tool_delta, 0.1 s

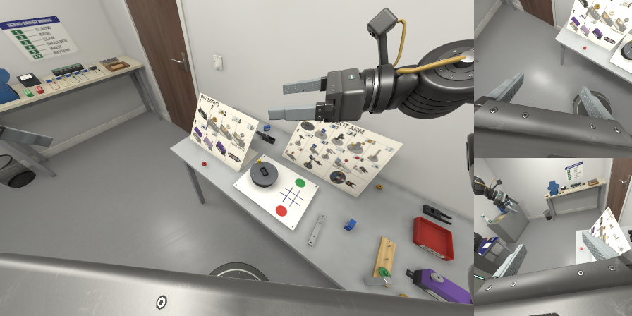R 91 164 287, -88 31 36, 40 9 91, 110. L -444 206 247, -2 84 54, 93 22 -30, 110. Base. Head 5 50. Camera 728, 0 77 64, 100 0 0

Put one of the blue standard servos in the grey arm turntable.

R500501499 L501501500500500500500 B509500510
